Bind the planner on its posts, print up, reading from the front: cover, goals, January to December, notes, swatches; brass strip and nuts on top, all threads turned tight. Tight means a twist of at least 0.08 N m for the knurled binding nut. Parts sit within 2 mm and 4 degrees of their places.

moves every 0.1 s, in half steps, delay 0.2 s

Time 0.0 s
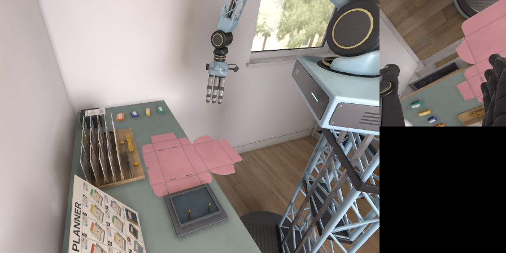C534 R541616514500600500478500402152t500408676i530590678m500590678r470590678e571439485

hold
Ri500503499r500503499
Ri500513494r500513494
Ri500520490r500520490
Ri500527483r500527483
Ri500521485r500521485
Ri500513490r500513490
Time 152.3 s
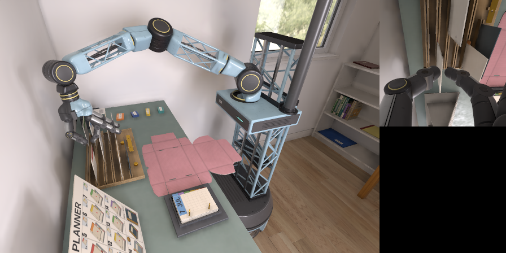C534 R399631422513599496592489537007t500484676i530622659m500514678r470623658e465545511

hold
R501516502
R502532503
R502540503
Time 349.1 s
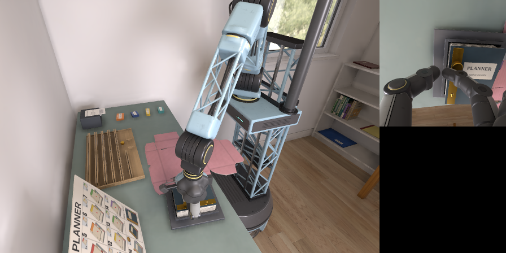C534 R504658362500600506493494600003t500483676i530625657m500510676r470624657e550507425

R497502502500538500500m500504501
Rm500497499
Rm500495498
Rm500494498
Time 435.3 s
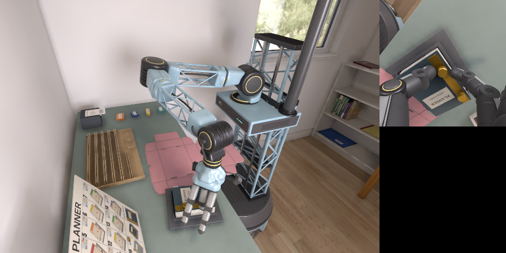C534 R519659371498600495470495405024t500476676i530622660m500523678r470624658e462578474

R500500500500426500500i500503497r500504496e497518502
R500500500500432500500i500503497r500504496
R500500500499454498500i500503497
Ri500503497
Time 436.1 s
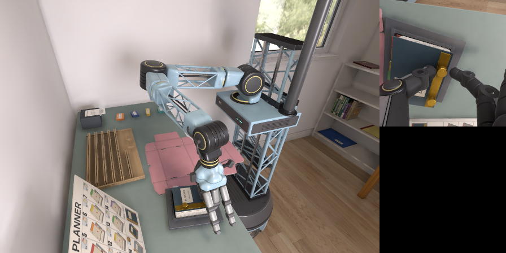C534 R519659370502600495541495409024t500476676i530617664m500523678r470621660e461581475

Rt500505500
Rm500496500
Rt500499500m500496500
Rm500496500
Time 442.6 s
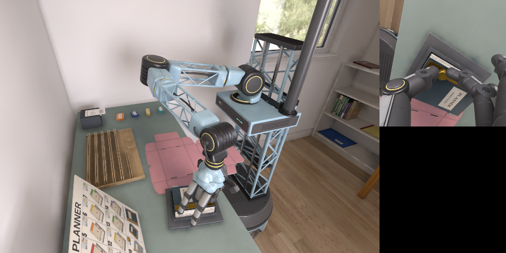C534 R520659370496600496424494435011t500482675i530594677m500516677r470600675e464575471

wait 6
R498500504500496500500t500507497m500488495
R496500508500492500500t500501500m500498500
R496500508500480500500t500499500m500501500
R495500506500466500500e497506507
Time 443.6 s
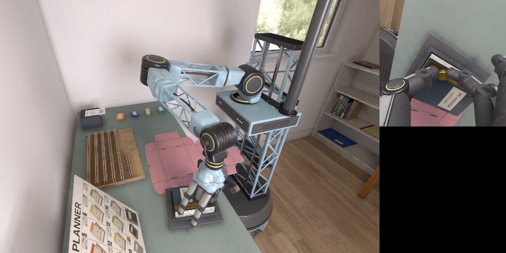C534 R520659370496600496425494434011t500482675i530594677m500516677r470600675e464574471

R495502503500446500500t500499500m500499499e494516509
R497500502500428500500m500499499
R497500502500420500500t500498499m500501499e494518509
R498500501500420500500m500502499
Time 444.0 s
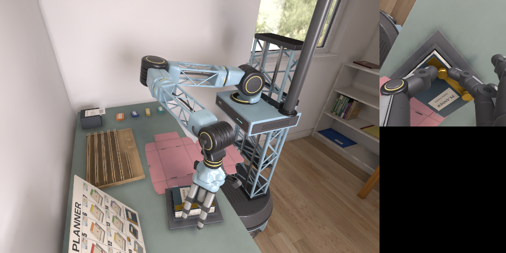C534 R520659370498600495449495414016t500479676i530594677m500518677r470600675e463576472

R497500500500420500500e496516505
R500498500498426501500m500501500e496516505
R500500500498436501500
R500500500500456500500
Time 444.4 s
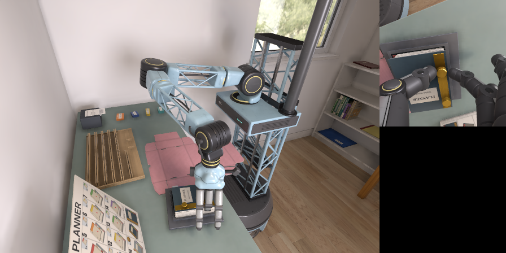C534 R519659371500600495506495400020t500477675i530594677m500520676r470600675e462579474

R500500500500480500500e500506497
Rt500502500
hold
Rt500498501i500507496m500503502r500506497
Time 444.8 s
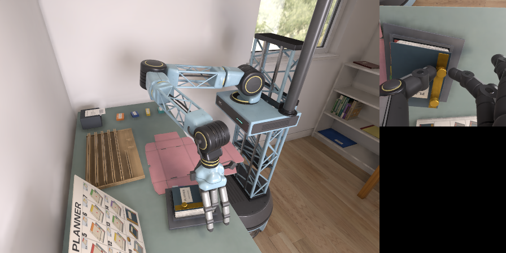C534 R519659371502600495532495405020t500476675i530594677m500520677r470600675e462581475

Ri500531480m500500502r500525482
Rm500497501
Rm500495500
R500500500t500499500m500494500
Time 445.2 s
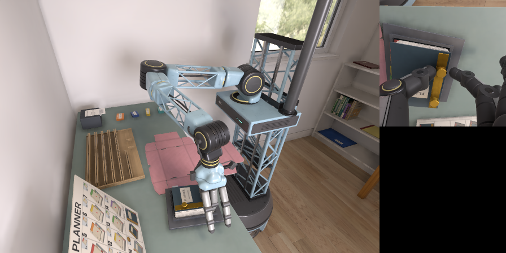C534 R519659371502600495531495405022t500475676i530619662m500521678r470619662e461581475

Rt500502500i500501499m500497499r500501499
Rt500508498i500498502m500490496r500496504
Rt500513496i500494505m500483492r500493506
Rt500515495i500492506m500480491r500493506
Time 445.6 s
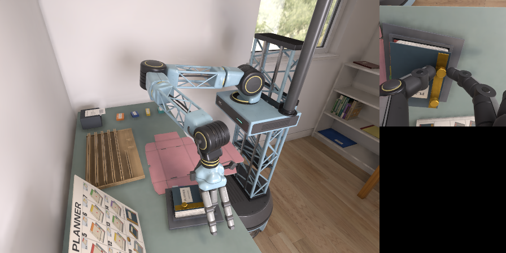C534 R519659371502600495531494405018t500475676i530624658m500516678r470624657e461581475

Ri500492506r500492506
Ri500492506r500492506
R500498500500506500500i500492505r500492506
R500498500500514500500i500492505r500492505
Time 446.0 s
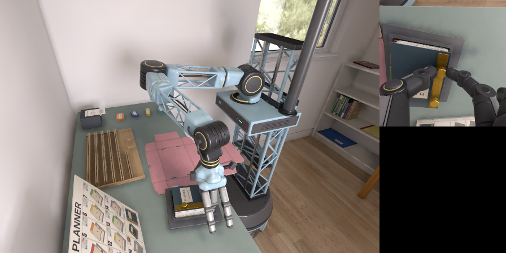C534 R519659371502600495531495405014t500478675i530614665m500515677r470614666e461581475

R500500500500530500500i500492505r500493504e500498500
R500500500500548500500i500492505r500495503
R500498500500558500500i500492505r500494503e504488495
R500498500500560500500i500493503r500494503
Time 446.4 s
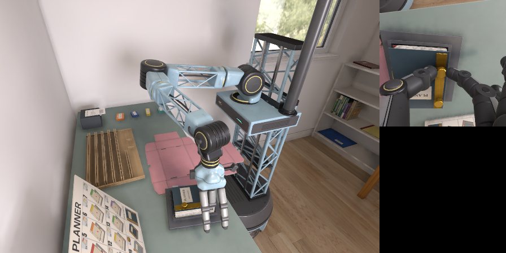C534 R519660371501600495510495401014t500478675i530604672m500515677r470605672e462580474

R498500501500544500500e504492495
Ri500497501r500495502
R496500501500504500500i500497501
Rr500496502
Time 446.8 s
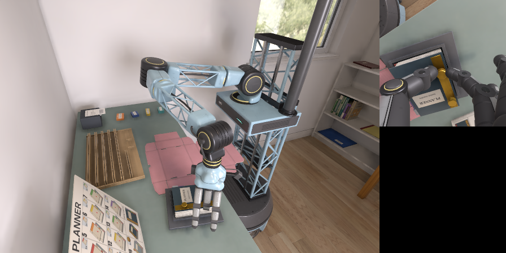C534 R520659370499600495480494402012t500479675i530597675m500515677r470599675e462578473

hold
Rt500511496m500484493
R496500501501502502500t500510496m500485494
R496500501501506502500t500509497m500486495
R494500502500510500500t500508497m500487495
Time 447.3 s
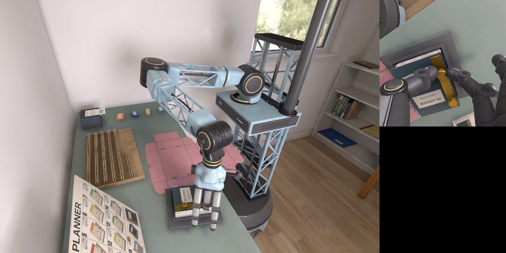C534 R520659370499600494480494402013t500479675i530594676m500515677r470595676e462578474

R494500502500522500500m500488495e498502504
R494500502500536500500
R496500501501552502500t500507497m500488495e504486495
R497500502501570502500e504484495
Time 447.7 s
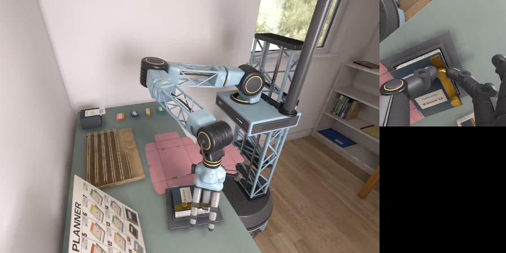C534 R520659370499600495467495406013t500479675i530594676m500515677r470595677e462577473

R497500502500580500500m500488496e504488495
R496500505502584499500t500507498
R496500505502584499500e507484490
R500500503503584500500t500506498e504488492
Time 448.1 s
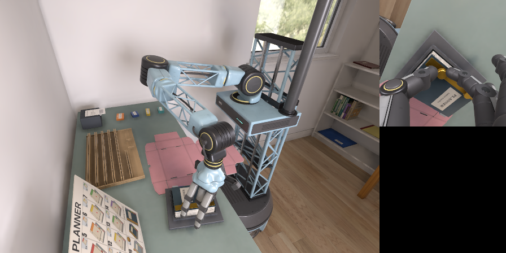C534 R519659370496600496425494434014t500479675i530594676m500516678r470595677e464574472

R500500503501584502500e506488488
R500500503500582500500
R501502502500582500500e507486490
R502502503502584499500e506490491
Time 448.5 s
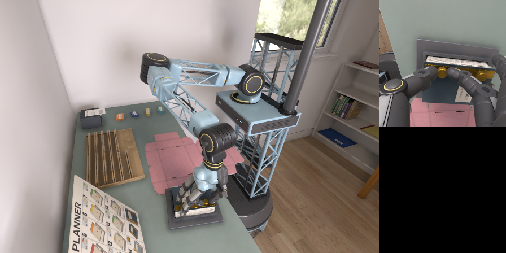C534 R519659370495600499402494483014t500479675i530594676m500517678r470595677e465572470

R502500503502578499500e505490494
R501500502500566500500
R502500503500544500500e504494495
R502500503502520499500
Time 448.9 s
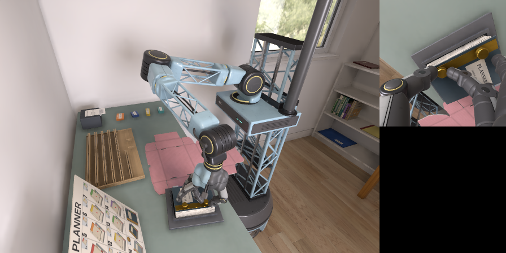C534 R518659370495600502412495547014t500479675i530594676m500517678r470595677e466568468

hold
Rm500486494
Rm500487494
R503500500500496500500t500503499m500494497
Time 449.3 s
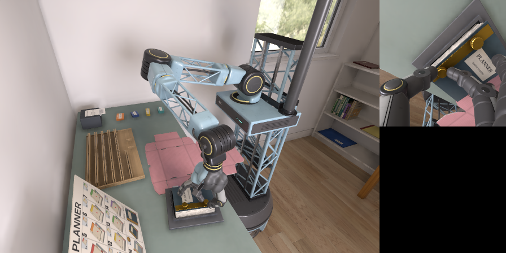C534 R518659371496600503420495559014t500479675i530594676m500517678r470595677e466568468

R503500500500492500500t500499500m500500501
R503500500500482500500m500500501
R501500502500468500500t500499500m500500499e498506501
R501500502500450500500t500499500m500500499e497512502
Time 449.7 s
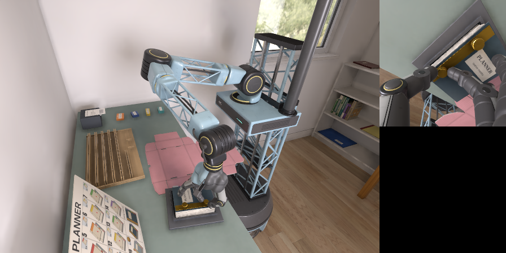C534 R519659370496600503416495554017t500478675i530594676m500519679r470595677e466568468

R501502502500430500500t500498500i500502499m500501499r500502499e493516507
R501500502500420500500t500497500m500502500e493514510
R498500501498416501500t500498500e494514509
R500500500498416501500i500506497m500502500r500506497
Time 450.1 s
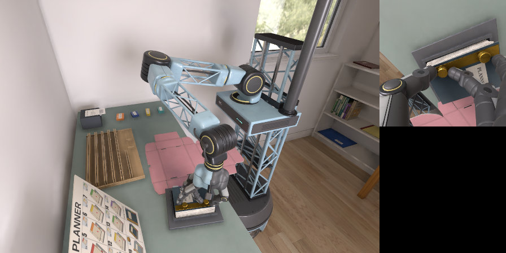C534 R519659371495600501402495517020t500477675i530595676m500520678r470595676e466570468

R501500502500416500500i500517491m500502500r500516491e493516510
R498498501500418500500t500500501i500520488r500517490
R498500501500420500500i500515490r500516489e491520514
R500500500500420500500i500512491r500514490
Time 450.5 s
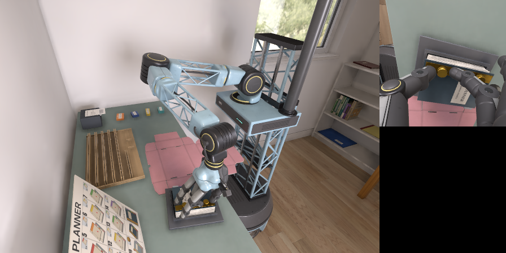C534 R519659371495600497414494449024t500475675i530610668m500523679r470609669e464573471

R500500500500420500500i500508494e492516513
R498500501500420500500i500506496r500506495e492518513
R500500503500420500500r500502498
R500500500500420500500i500501499e496514505
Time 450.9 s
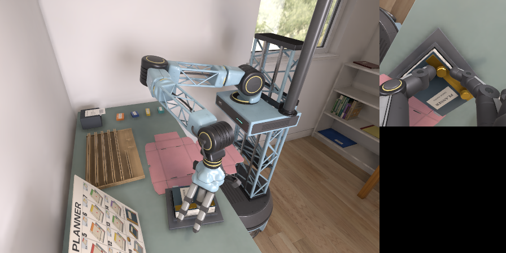C534 R519659371498600495458495409024t500475676i530623658m500523679r470623659e463577473

R500500500500420500500r500501499e495520506
R498500501500424500500i500501499
R500498500499430498500e496516505
R500498500500442500500
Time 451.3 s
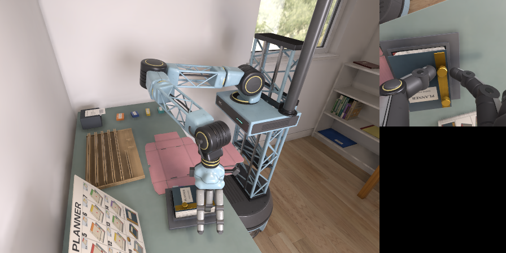C534 R519659371500600495509495401024t500475676i530624658m500523679r470624658e462579474

R497502500500468500500
R500500500
hold
hold
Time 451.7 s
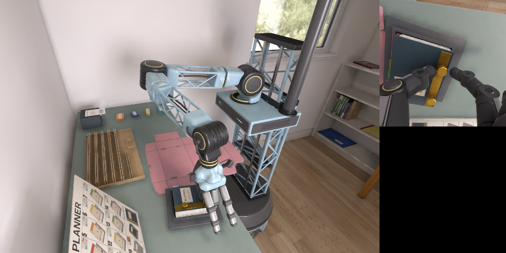C534 R519659371502600495542495409024t500475676i530625657m500523679r470624657e461581475

Rt500503500m500496500
Rt500505500m500494500
Rt500505500m500494500
R500500500t500501499m500498499
Rt500505498i500497502m500492497r500498502
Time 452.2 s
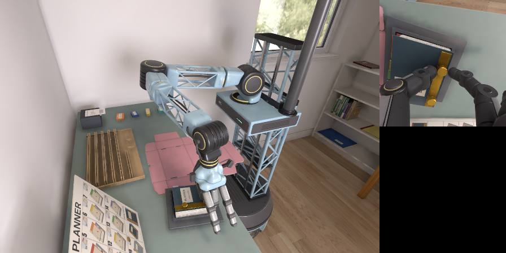C534 R519659371502600495541495409018t500478676i530625657m500519679r470624657e461581475

Rt500510496i500493506m500484493r500493506
Rt500514494i500493506m500479490
Ri500492506m500480491r500492506
Rt500515495i500492506m500480492r500492506
Rt500514495i500492506r500492506
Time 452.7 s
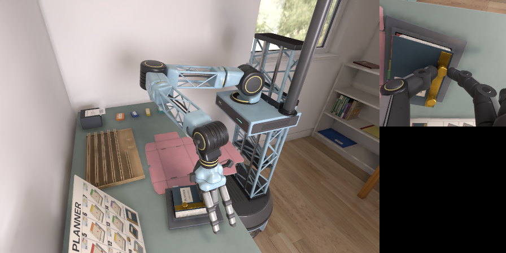C534 R519660371502600495541495409014t500479675i530618662m500517677r470618663e461581475

R500498500500502500500i500492505r500492505
R500498500500510500500i500492505m500479491r500492505
R500498500500522500500i500492505r500492505e500500500
R502498499500542500500i500492505r500492504
